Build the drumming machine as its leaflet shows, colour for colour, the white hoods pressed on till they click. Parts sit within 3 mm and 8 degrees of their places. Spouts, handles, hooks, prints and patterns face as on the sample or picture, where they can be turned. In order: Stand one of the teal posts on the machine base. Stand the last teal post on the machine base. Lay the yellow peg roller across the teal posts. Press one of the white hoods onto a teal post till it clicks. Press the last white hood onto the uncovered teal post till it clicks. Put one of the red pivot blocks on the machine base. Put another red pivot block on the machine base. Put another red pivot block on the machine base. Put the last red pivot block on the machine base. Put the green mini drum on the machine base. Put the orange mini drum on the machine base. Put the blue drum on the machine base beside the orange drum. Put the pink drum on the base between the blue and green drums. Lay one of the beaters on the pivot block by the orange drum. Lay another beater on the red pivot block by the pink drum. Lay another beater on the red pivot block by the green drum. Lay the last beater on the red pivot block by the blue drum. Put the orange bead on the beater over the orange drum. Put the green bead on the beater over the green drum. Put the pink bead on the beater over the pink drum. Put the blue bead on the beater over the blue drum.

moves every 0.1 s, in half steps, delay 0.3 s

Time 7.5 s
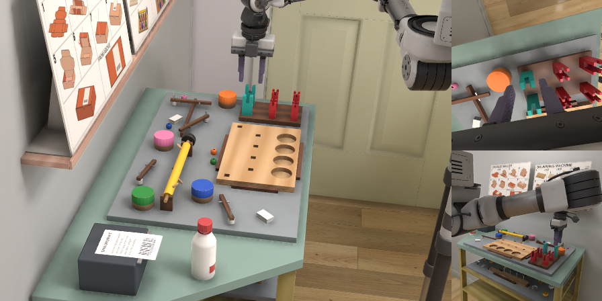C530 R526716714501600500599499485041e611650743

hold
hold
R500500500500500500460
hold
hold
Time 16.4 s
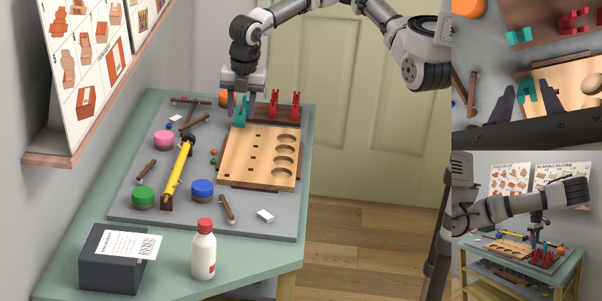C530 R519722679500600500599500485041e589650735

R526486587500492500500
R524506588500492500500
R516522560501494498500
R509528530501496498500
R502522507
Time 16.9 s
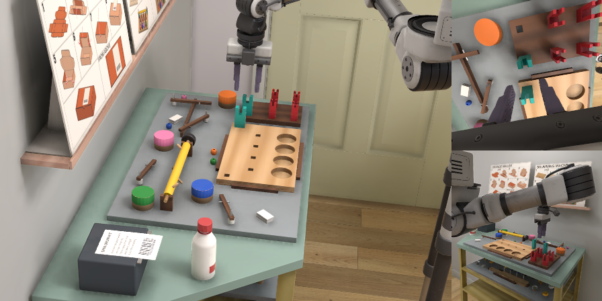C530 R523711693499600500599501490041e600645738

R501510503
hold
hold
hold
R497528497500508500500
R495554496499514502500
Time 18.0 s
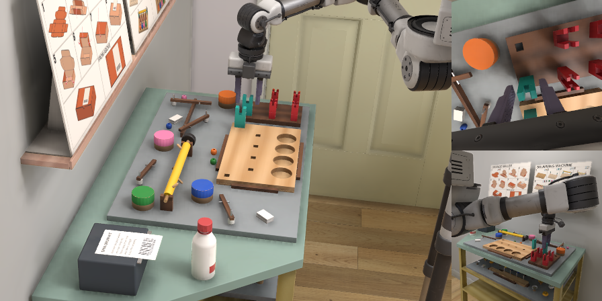C530 R523724698500600500599500486041e603651741

hold
R500500500500500500460
hold
hold
hold
hold
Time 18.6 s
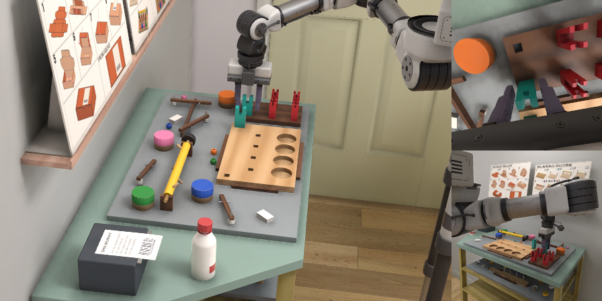C530 R524728698500600500599500486041e602654741

hold
R500498500
R500484500
R501466498
R501436492
R498418480
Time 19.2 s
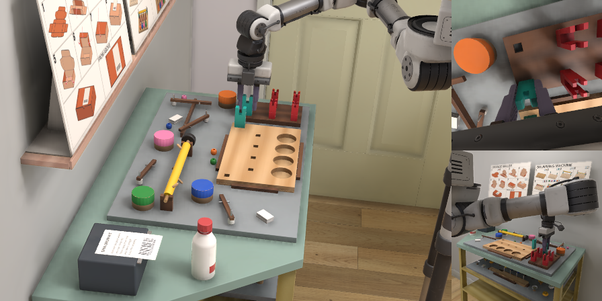C530 R524728698500600500599500486027e602654741

R491418451
R486436420
R483462398e434500476
R481484391e423514472
R479502386e418512467
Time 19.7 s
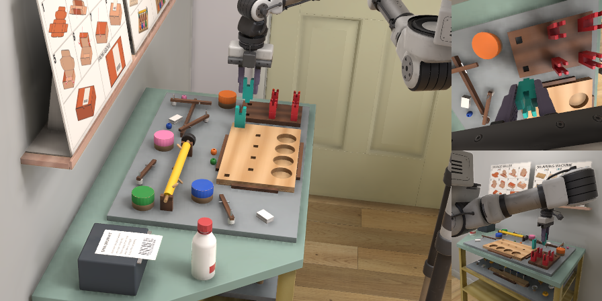C530 R523712694500600500599500486027e602646739

R479510386
R479514384
R481514386
R481514386
R480516388
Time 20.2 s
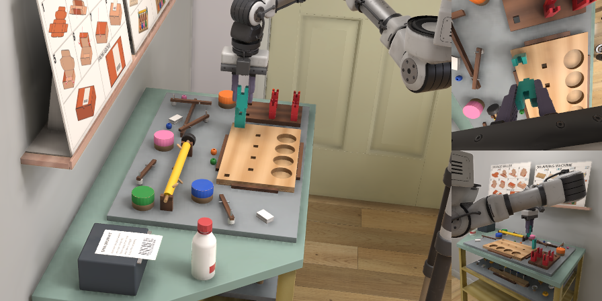C530 R518708667500600500599500486027e583646731

R479518386
R479524390
R482534395
R484542408
R489542437
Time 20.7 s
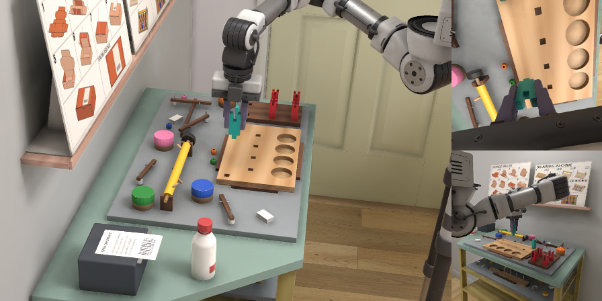C530 R513712638500600500599500486027e563646714

R494536468
R497522491
R499508497
hold
hold
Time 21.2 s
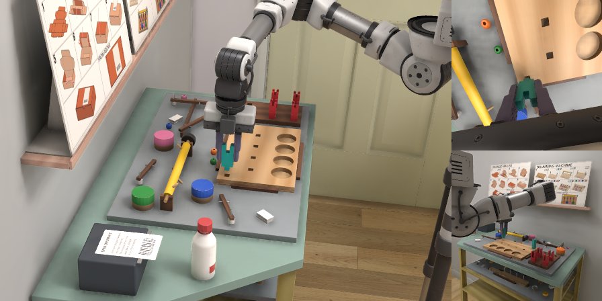C530 R510721619500600501599500486027e551650700

R501504503
R501508503
R501514503
R500518500
R500520500
R500520500
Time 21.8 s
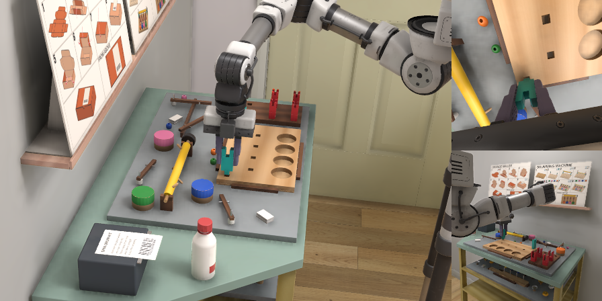C530 R510723619500600500599500486027e550651700

R500528500
R500536500
R500542500
R500546500
R500546500
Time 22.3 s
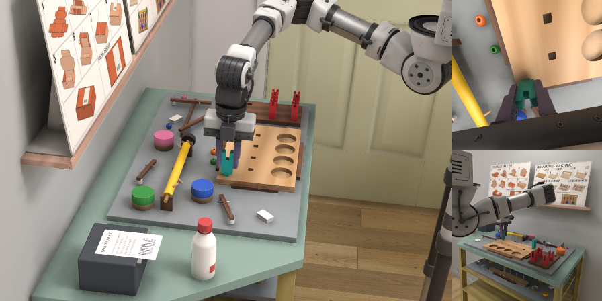C530 R510725619499600500599501486027e550652700

hold
hold
R499534502
hold
R499526502
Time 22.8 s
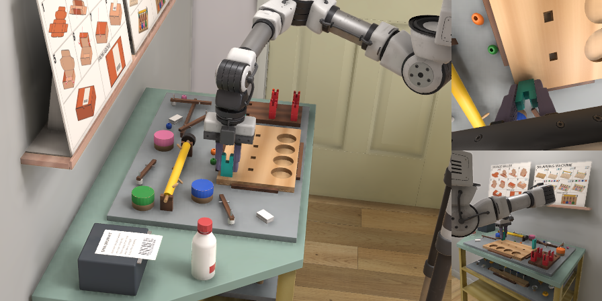C530 R510727619499600500599501486027e550653700

R499510502
R499502502501500498515
R499500502
hold
hold
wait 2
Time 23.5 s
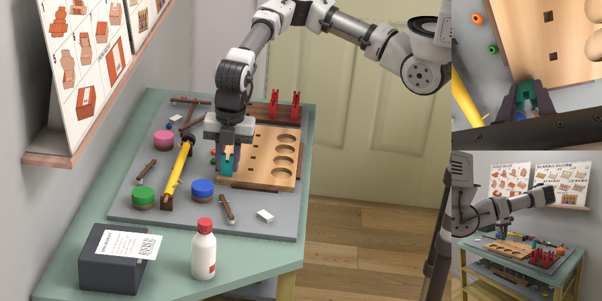C530 R510727619500600500599500486027e550653700

R501488498
R503466499
R500440500
R500420500
R480428498500500500492
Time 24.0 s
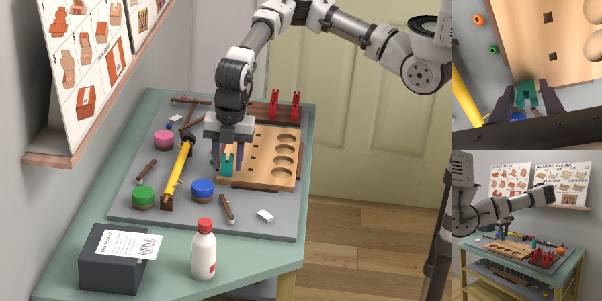C530 R510726619500600500599500486042e550653700

R449458494
R416496491
R396520489
R391536487
R394546488
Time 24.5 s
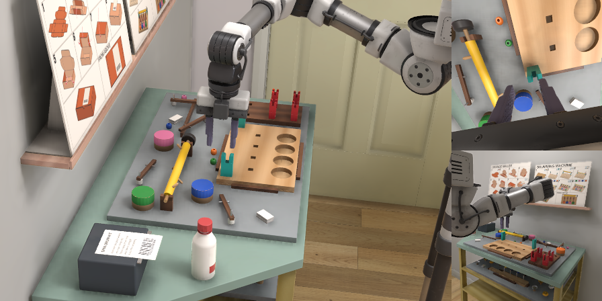C530 R504711618500600500599500486042e551646698

R418550492499502502500
R451546496
R478534497
hold
hold
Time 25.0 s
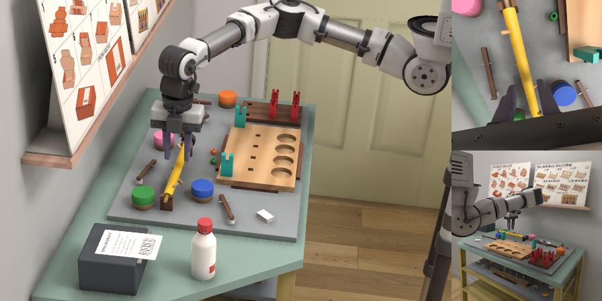C530 R480720616500600500599500485034e542655683

hold
R515506507
R525514513
R523532514
R509546505498498499500
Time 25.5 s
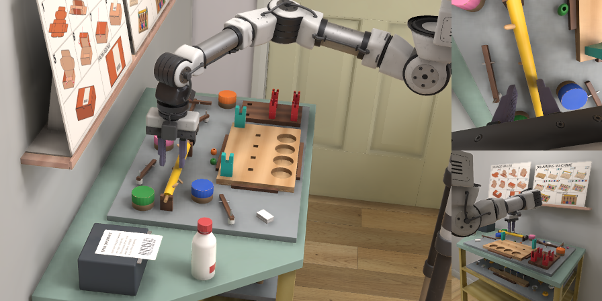C530 R479724616499600500599501485034e541658682

R502542501
R500522500500500500500
R500504500
hold
hold
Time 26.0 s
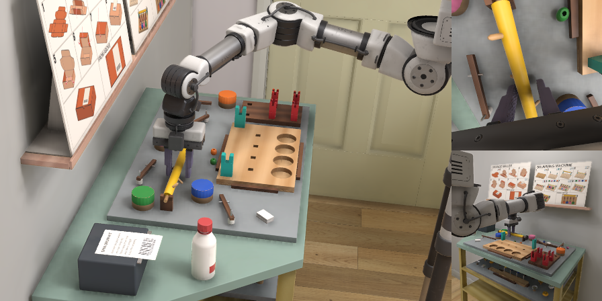C530 R482732617500600499599500486034e542661686

R500500500500500500467
R500500500
hold
hold
hold
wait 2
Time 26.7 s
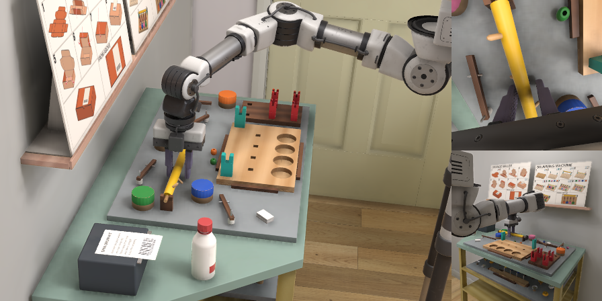C530 R482732617499600500599501486024e542661686

hold
R503478499
R503452499
R503418499501500503500
R503400503500500506500
R512408515501500511500
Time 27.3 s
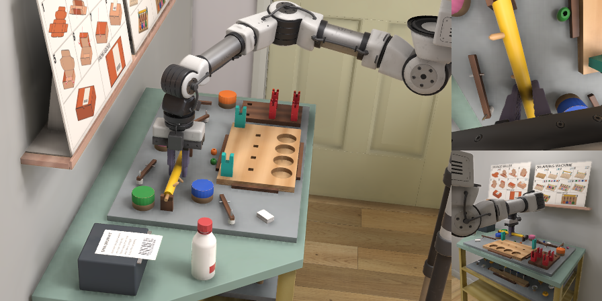C530 R482730617500600499599500485018e542661686

R528432530503500516500
R550460552506500521500
R567476571505500523500e562472598
R578488583505500523500e571496612
R580494583505500523500
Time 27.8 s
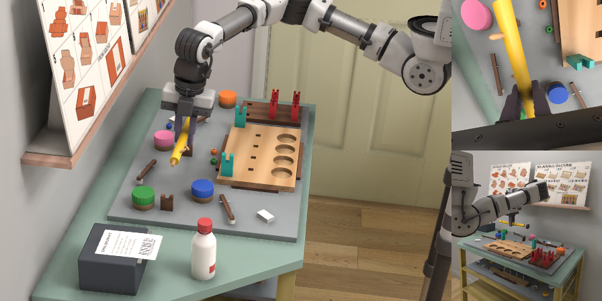C530 R486710621490600501598510485018e546649691

R580500583505500523500
R579506581504500518500e586504590
R566520568504500514500e567536577
R549534550501500509500e549542556
R527542528e526528530
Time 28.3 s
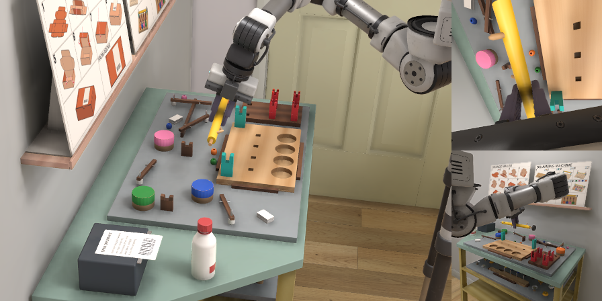C530 R505708641470595505594530487018e565644715

R509540511e505520510
R500526500
hold
R500500500
hold
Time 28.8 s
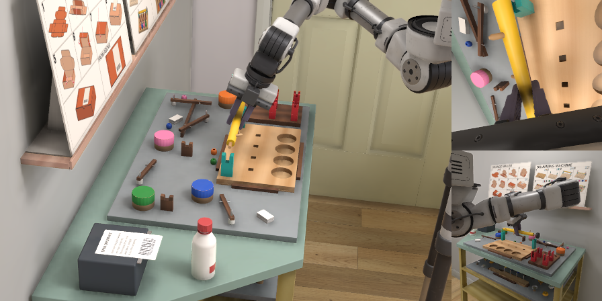C530 R514716650465594505593535487018e576651728

hold
R500488500
R500482500502500501500
R500492500511504499500
R498512499520506496500
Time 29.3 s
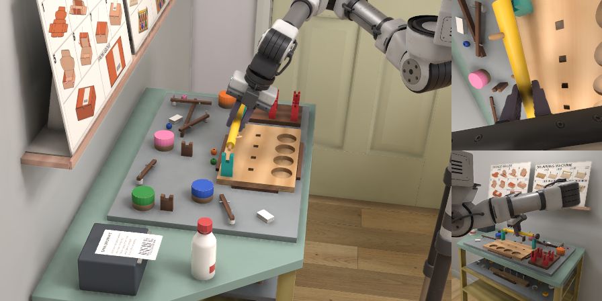C530 R514716650465594505593535487018e575652728

hold
R498506499
hold
hold
hold
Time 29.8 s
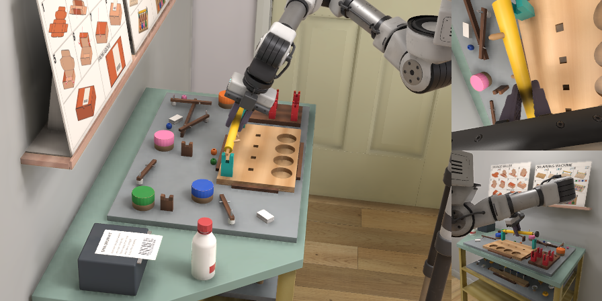C530 R513716650467593515593535488018e571648723

R501500498502500501500
hold
R500500500500498500500
R498502499501498498500
R500506500504498499500
R500508500509500499500
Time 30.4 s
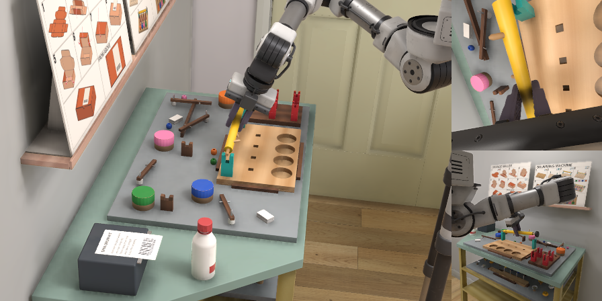C530 R514716650466593515593535488018e571647723

R500506500
R499506497
R499508497
R501512498
R500516500496500501500
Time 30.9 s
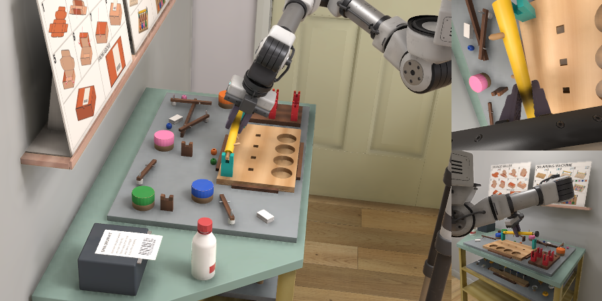C530 R513717650467593518593535490018e569647721

R500518500493500502500
R499516502
R499514502
R500514500
R500514500
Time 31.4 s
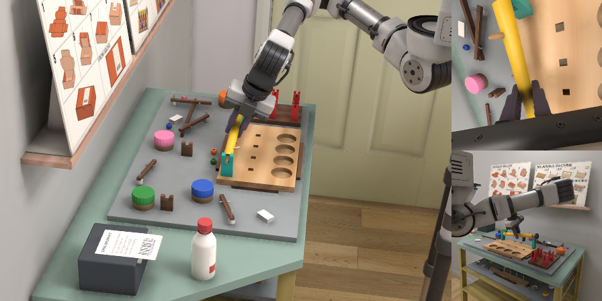C530 R513721650467593516593535490018e569649722

R500510500
hold
hold
hold
R502502501497500489500
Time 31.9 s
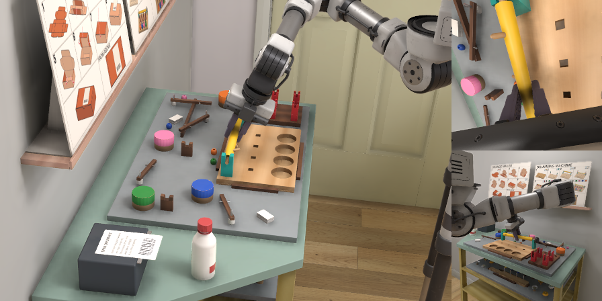C530 R513723650466593515593536489018e569651723

R504504501495500477500
R504504499493500470500
R504504499493500470500
R504504499493500470500
R504506501492500472500
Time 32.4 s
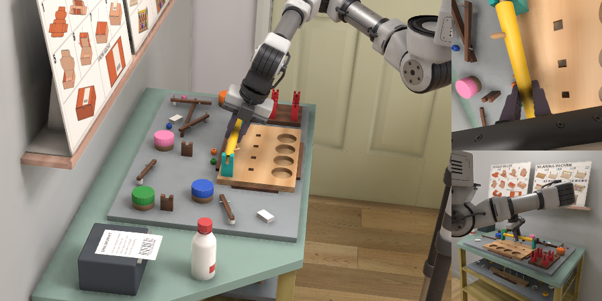C530 R514724650473595513595528488018e569652723

R502506501492500479500
R502506501496500488500
R500502500497500495500
R500502500
hold
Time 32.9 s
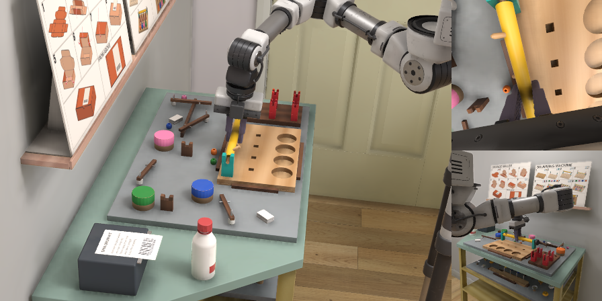C530 R515725650497600506599504487018e566656722

R500502500500500500500
hold
R500502500500500500515
R500500500
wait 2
R500488500
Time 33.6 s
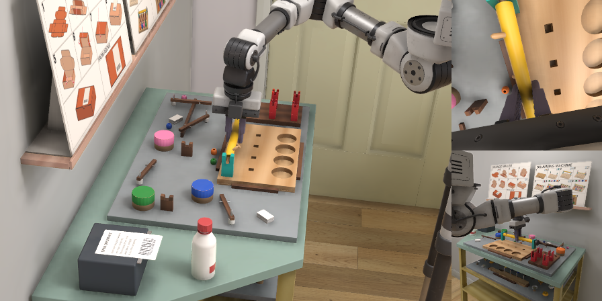C530 R515726650499600506599502486018e566657721

R500468500
R501446496500502500500
R502434486500506500500
R509442459498512499515
R519464424498520499500
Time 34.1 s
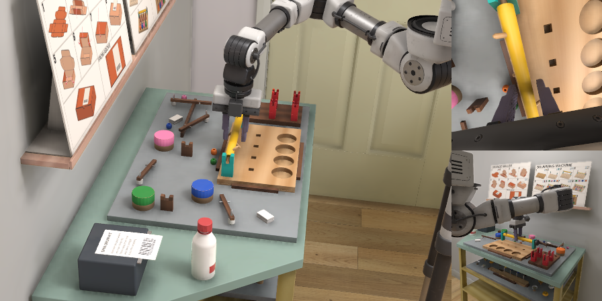C530 R515723650499600506599502486033e566655721

R525488399498526499500
R526504389498530499500
R527514387497532501500
R527518387497534501500
R527520387496534501500
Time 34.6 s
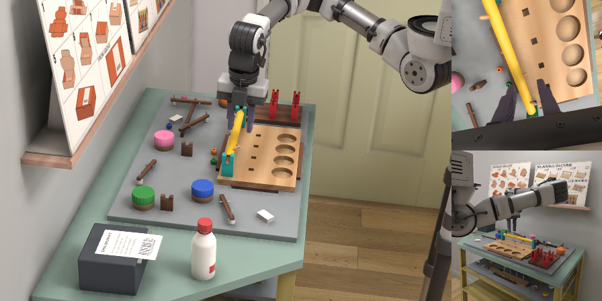C530 R518712637500600505597501474042e561648714

R526520389496536501500
R526524389496534501500e457510414
R526526390497534501500e460514411
R526536395497530501500
R524544403497528501500
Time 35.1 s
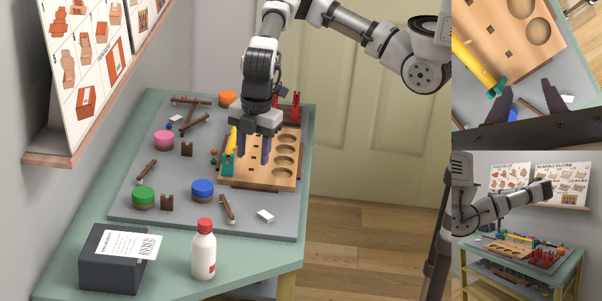C530 R525716609501600503585501447048e549647694

R518548426497522501500
R508544456497516501500
R502532486
R501516496
R500504500500502500500
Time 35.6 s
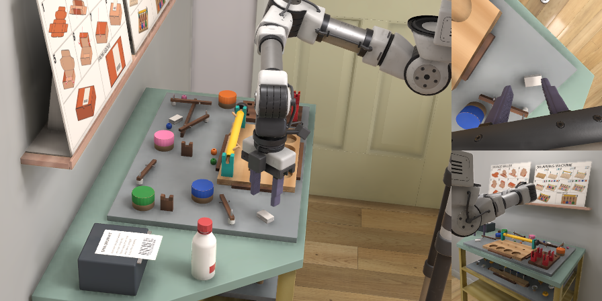C530 R531725584500600501569500428048e540652673

hold
hold
R501516503500502500500
R503532503499504502500
R501532503
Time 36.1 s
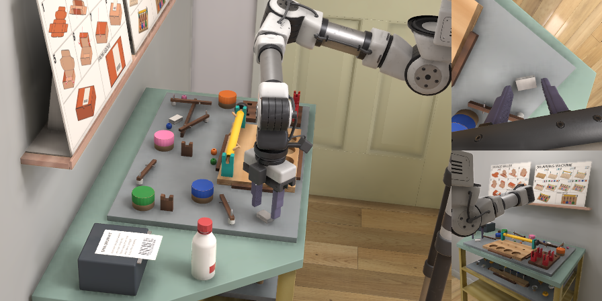C530 R531730582500600501566500425048e539654671

R500516500
hold
hold
R500500500500500500460
R500500500500500500460
